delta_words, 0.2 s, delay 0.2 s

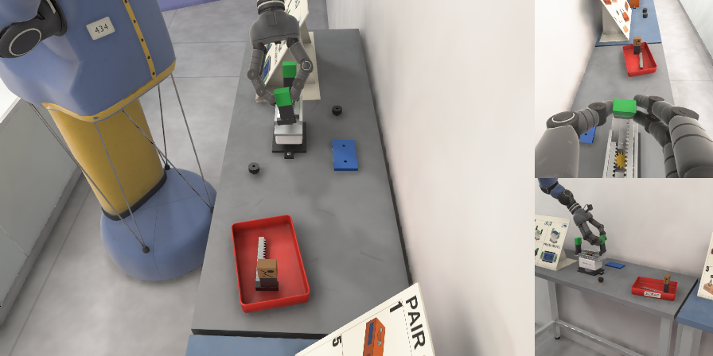R 6 521 746, 10 72 -69, -99 16 2, 28, tips 0 -26 176, 15 25 178, -15 25 178. Camera 719, -4 73 69, 100 5 0

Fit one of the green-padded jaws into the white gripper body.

R left 1 down 3 cw 1 close 15t500522491i500483494m500482493
